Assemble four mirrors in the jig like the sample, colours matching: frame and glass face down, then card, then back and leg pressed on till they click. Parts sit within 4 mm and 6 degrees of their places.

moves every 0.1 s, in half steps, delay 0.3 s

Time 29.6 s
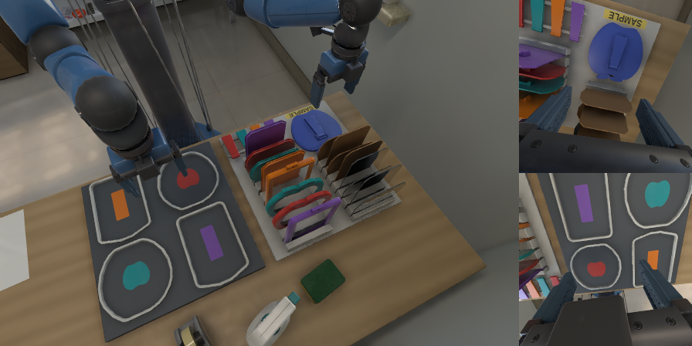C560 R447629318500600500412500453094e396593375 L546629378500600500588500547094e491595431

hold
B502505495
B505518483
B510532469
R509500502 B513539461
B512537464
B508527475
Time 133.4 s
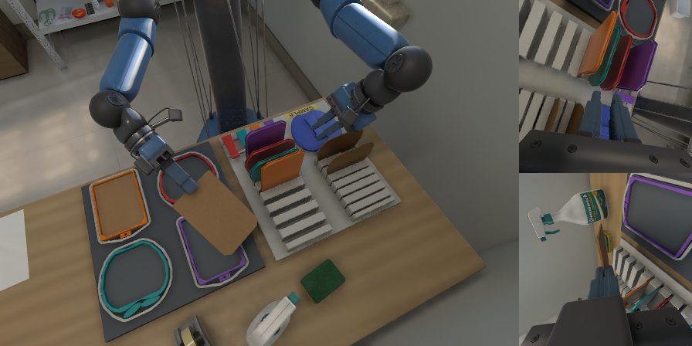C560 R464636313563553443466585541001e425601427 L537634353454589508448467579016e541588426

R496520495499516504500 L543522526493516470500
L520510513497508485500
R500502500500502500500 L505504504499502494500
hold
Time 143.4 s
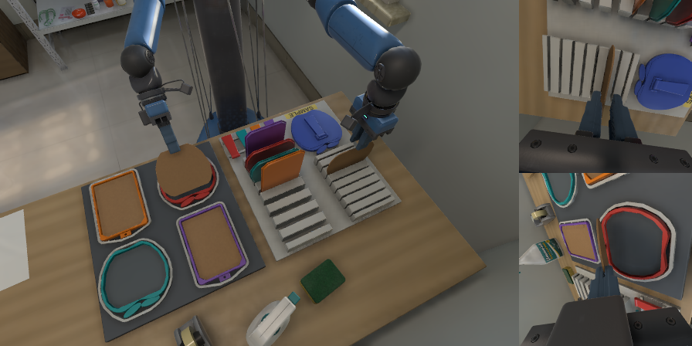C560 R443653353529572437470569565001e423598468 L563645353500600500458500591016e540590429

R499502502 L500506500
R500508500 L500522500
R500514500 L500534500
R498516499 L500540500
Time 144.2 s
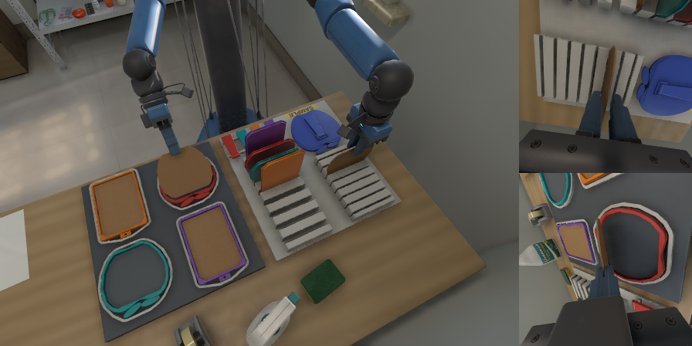C560 R443657353529572437470569566001e423598468 L563652352500600500458500591016e540590429

R500500500
hold
hold
hold
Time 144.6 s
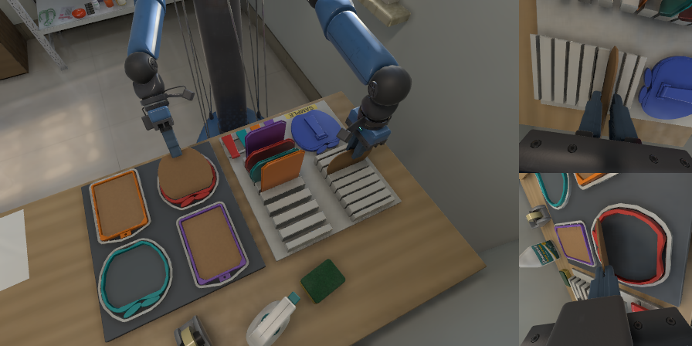C560 R443658352528572437470569566005e423598468 L563655352499600500458500591016e540590429

R498506503503500500500 L500490500
R496518509508500503500 L500472500
R493534515515500507500 L497454500496500505500
R493546520520500510500 L491438498493500515500
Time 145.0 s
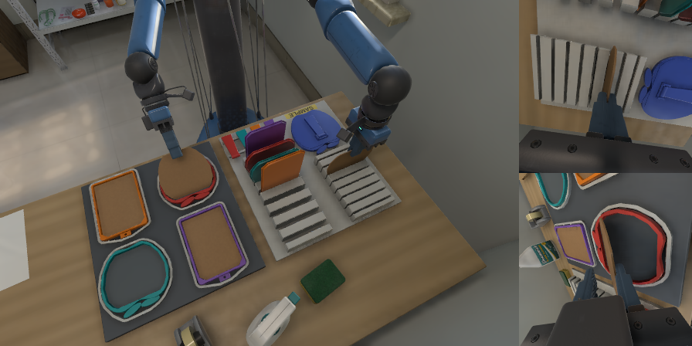C560 R443658353528572437470569566030e423598468 L563654352499600500458500591001e540590429

R491550518520500510500 L485432493487500530500
R493548515520500507500 L478434489479500544500
R497536510515500507500 L473436487475500556500
R497522510509500504500 L471432483474500561500
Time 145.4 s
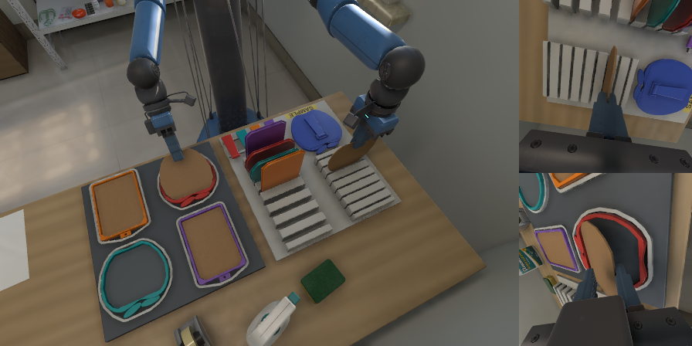C560 R442667356524581446467559574030e423599465 L561643352491600496458500591001e541591430

R494510511 L468428473478496559500
R492502514502500501500 L460424460485492556500
R492494517 L447422447497488553500
R493484515 L432426438511486551500
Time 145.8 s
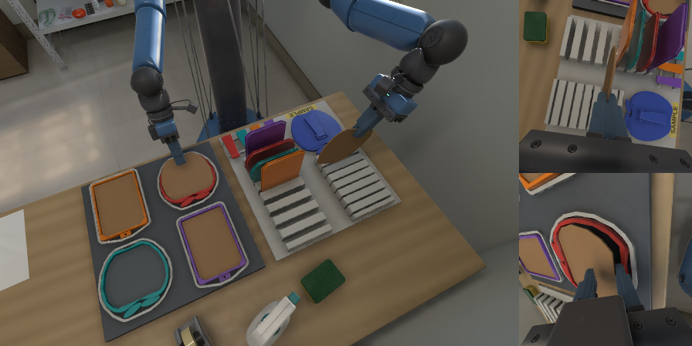C560 R441674358521586454465551579030e423600462 L555628348452585479458499591001e547591432

R498468506498494496500 L412436440525488549500
R508448489496484489500 L397448454535492549500
R522436471491474478490 L388462472543496546500
R534426453484462468500 L380478489550500543500
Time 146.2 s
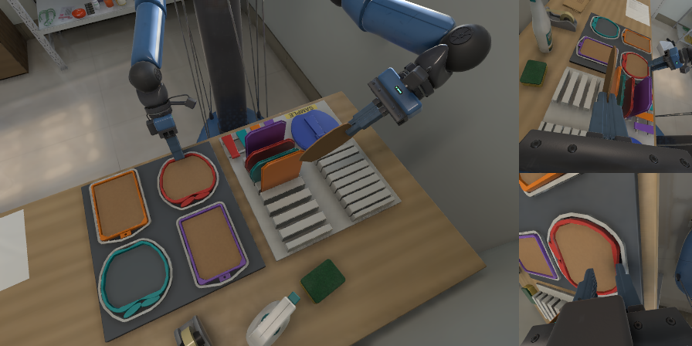C560 R440671362521586454464550579030e423599465 L542612337425561474454479586001e551585425

R534420445478454463500 L378490502552502540500
R526416447471454463500 L376496511555504537500
R518414453466456462500 L384500517555506534500
R512414461462456461500 L397502520550506530500
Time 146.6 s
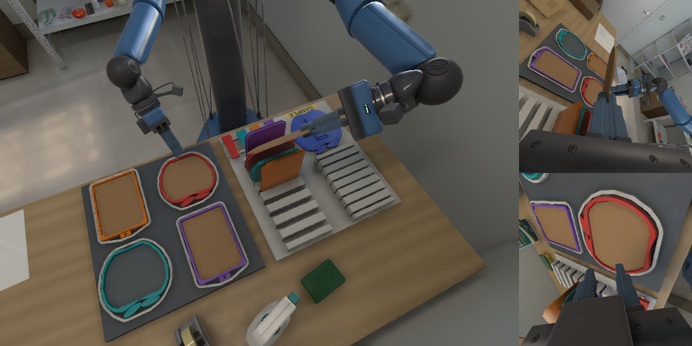C560 R445656354547576455458564564030e426600461 L517605332408538490466437570001e547579414

R506414469459458461500 L423502519539506522500
R504414475458462463500 L453500512523504513500
R507414480455464463500 L481498505511500506500
R512418484454464465500 L496500502
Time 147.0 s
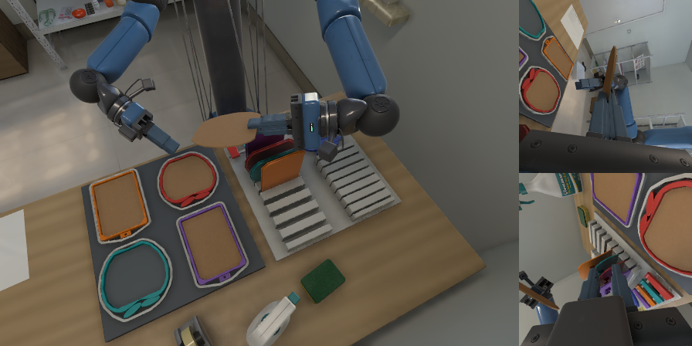C560 R448638344580546460464589529020e426602446 L492605336401516505488409539001e539576409

R520424487455466466500
R526430492460468467500
R526446495468476473500
R520466497479484481500
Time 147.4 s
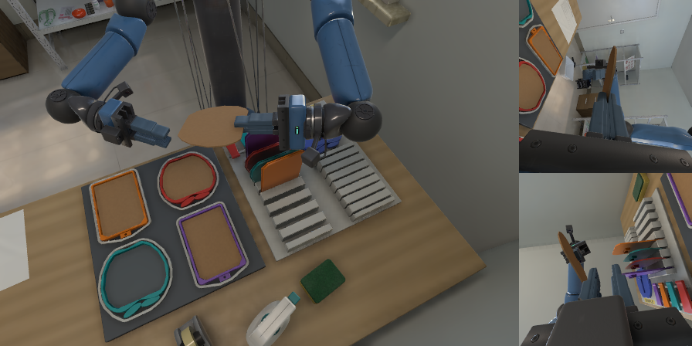C560 R450619340596510475487599489020e420601431 L488605337401511507492406532001e536576409

R510484500489492492500
hold
R500498503
hold
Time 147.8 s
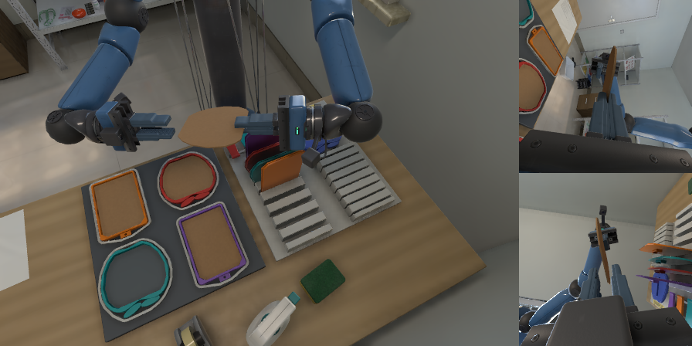C560 R455609339599489492508594468020e418599420 L488605336401511507491406532001e536576408

R500500500
hold
hold
R501500498
L500498500
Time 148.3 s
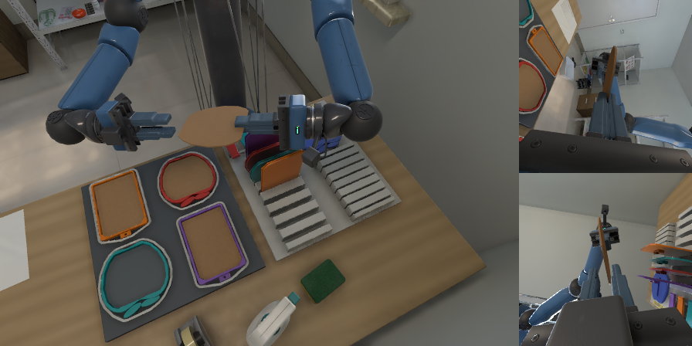C560 R455609339599489492508594467020e418599419 L488605337401511507491406532001e536576408

R500500500
hold
L500500500
R503500500
R516498499
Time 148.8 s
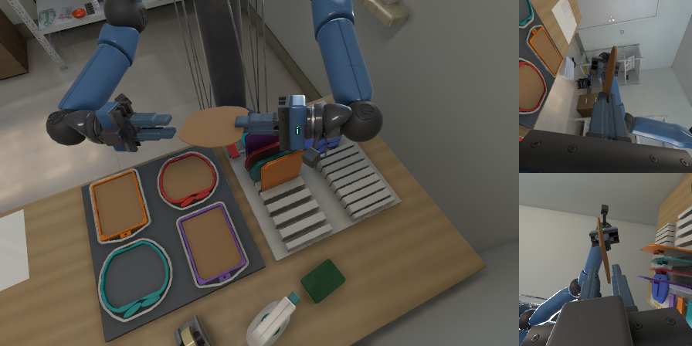C560 R455609339599489492508594467020e418599419 L488605336401511507491406532001e536576408

R528496499500498500500
R537494501
R538494499
R526496499
R511498498500500500480
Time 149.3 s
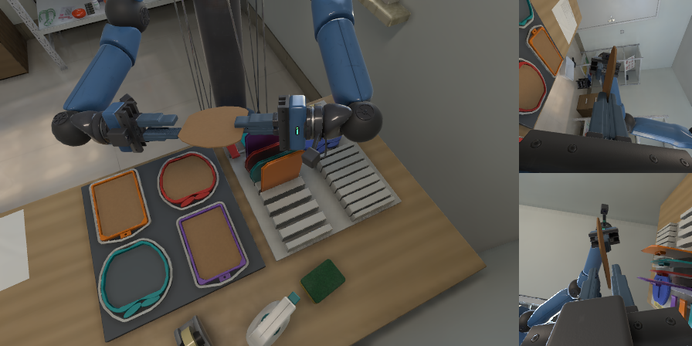C560 R460609338599489493508594467020e419599419 L488605336401511507491406532001e536576408

hold
R500498500
hold
hold
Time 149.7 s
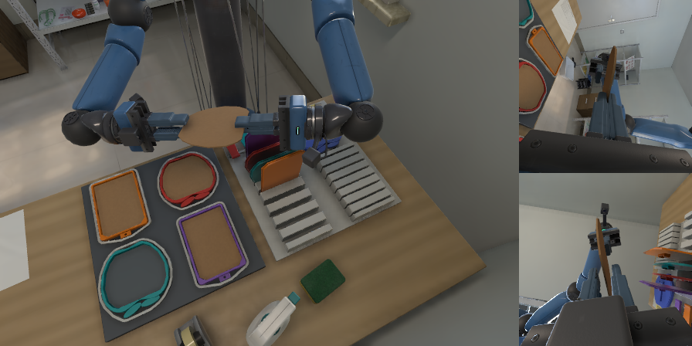C560 R464608338599489493508594468020e420599419 L488605336401511507491406532001e536576408

hold
L500498500500500500515
hold
hold
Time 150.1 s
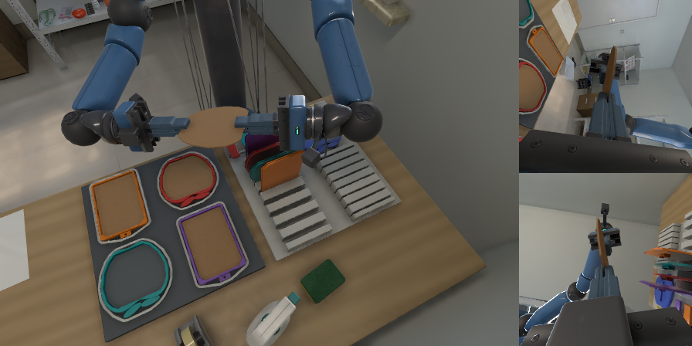C560 R464608338599489493508594468001e420599419 L488605336401511507491406532001e536576408

hold
L500500500
hold
R497500500 L502500501
R485504496502502501500 L512502501497502498500
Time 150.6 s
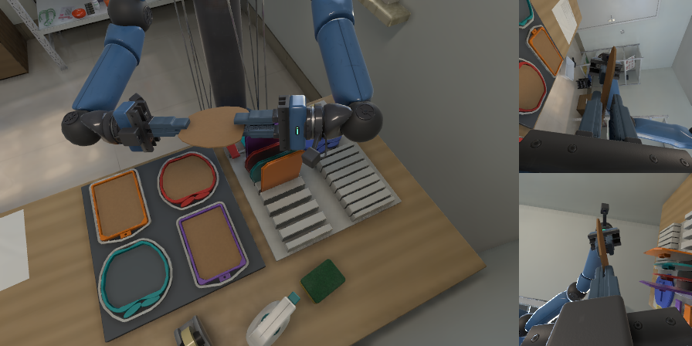C560 R464608338599489493508594468001e420599419 L488605336401512507491406532016e536576408

R471512488508508503500 L522506504496504492500
R459528464516518509500 L525518514489510479500
R450546440525528517500 L522532524481516465504
R446562419535538524500 L514542528477520455500
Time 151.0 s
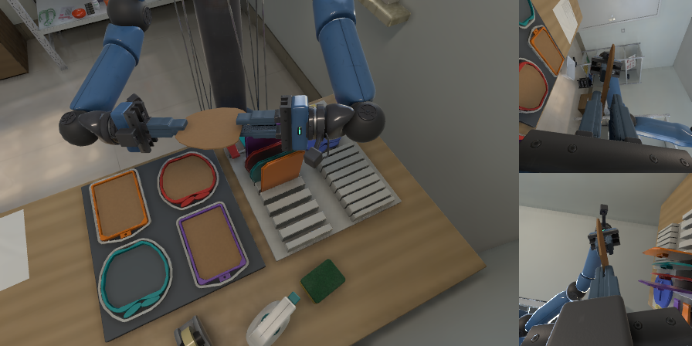C560 R462609337599490491507595469001e420599419 L490605336401513508490406534016e537575408

R444574409539544528500 L508546529473524447500
R440580407539548528500 L508546529470524444500
R439582408538550526500 L511542528471524443500
R435582410537552528500 L513538530471524443500
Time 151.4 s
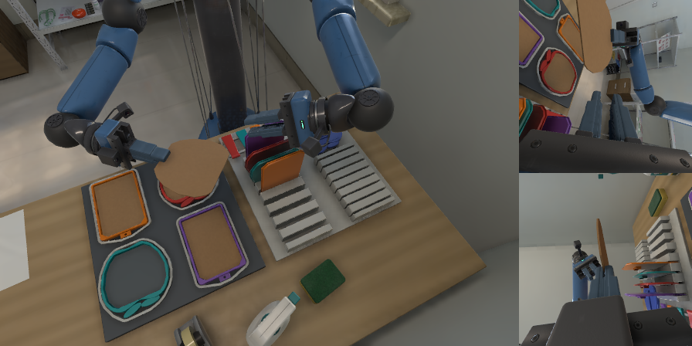C560 R451620323595508468489599490001e417599417 L494613341411542516470418550016e536577410

R431582415535554527500 L515534529471522443500
R425582420531556526500 L517534533474522442500
R425578427526556525500 L518532539475524443500
R433562439520548523500 L520530546478524443500
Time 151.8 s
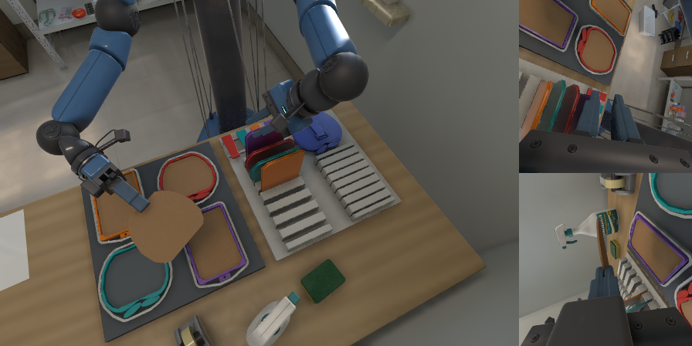C560 R437638303573538443473593526001e416597412 L497622348441579515452450573020e530584417

R447546454514538518500 L522528547481522445500
R467528475507524510500 L520522540486518456500
R487512490504512505500 L515514529492512471500
L509508514495506486500
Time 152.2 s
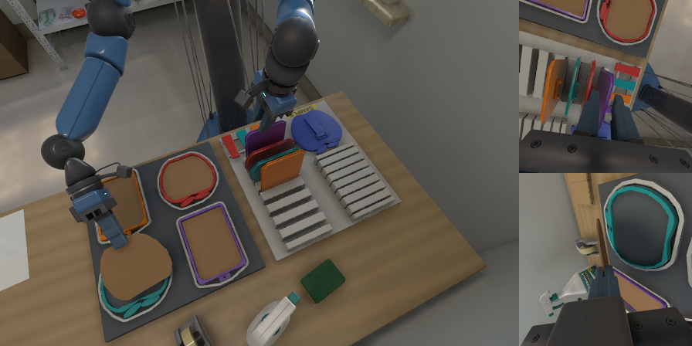C560 R422654288541559430473581552001e415594404 L501629357481598505453487587020e523591429

L504504505
R500500500
R500500500
R500500500 L500502500
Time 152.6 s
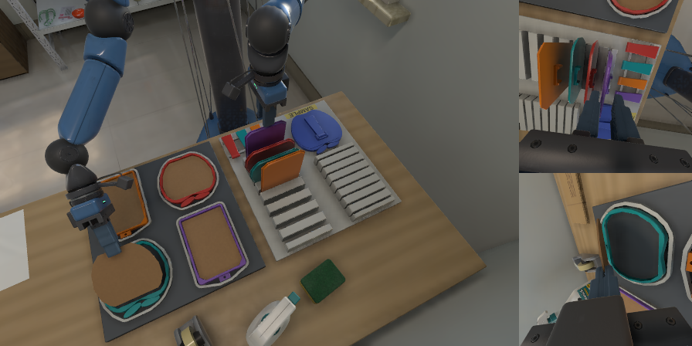C560 R419656286533562428475579556001e415592401 L504632362500600499459501591020e520595437

R500504500 L500514500
R499508502 L499528502501500498500
R500514503 L499540502
R500518500499500502500 L500542500
